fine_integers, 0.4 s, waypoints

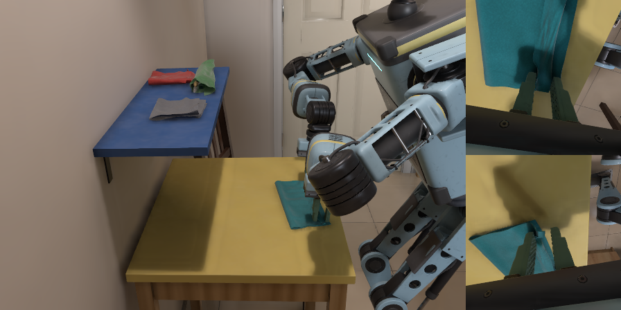R 300 -60 23, 10 17 -98, -99 -2 -10, 22. L 296 146 21, 10 -5 -99, -99 -4 -10, 22. Base. Camera 435 1187 715, 8 -90 -44, -100 -6 -5
30043,-6021,2299,-21096,20557,765,2188,29623,14578,2059,-22386,21458,-1626,2173,0,0,0

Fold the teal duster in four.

30276,-6266,4175,-22013,20402,1171,2888,29838,14699,3929,-23269,21193,-931,2872,10,-1,0
